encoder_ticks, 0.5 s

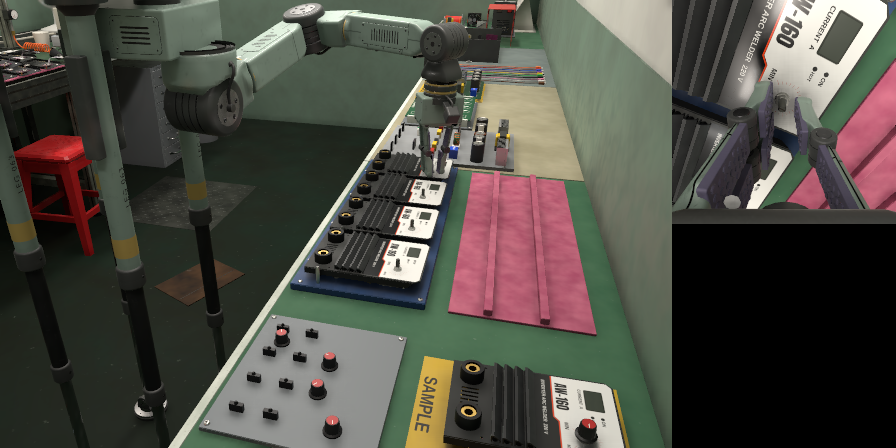R joints -80 105 84 111 74 90 33, 643 175 853, 0 0 -100, 91 43 0, 17. Torso joints 579. Base. Camera 735 -927 1264, -24 86 -45, 96 26 0
1136,3238,3009,3315,2894,3070,2423,17,579,0,0,2048

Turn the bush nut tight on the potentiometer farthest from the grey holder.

1133,3283,3047,3307,2867,3019,1711,17,579,0,0,2048
